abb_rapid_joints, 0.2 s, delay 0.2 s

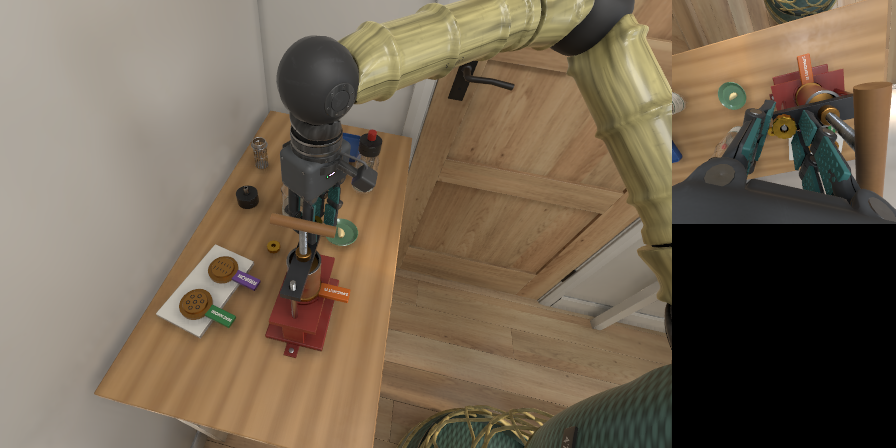R joints 124 34 74 105 118 87 78, 671 -56 214, 0 1 -100, 20 98 1, 34. Torso joints 458. Camera 489 228 628, 28 -56 -78, -85 -52 7
MoveAbsJ [124.3,34.0,73.9,105.0,118.3,86.9,77.5], vmax, fine, tool0;
g_MoveTo 34.1;
Set_torso [457.8];

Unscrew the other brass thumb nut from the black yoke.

MoveAbsJ [124.0,34.0,74.3,104.9,118.1,87.2,74.6], vmax, fine, tool0;
g_MoveTo 0.1;
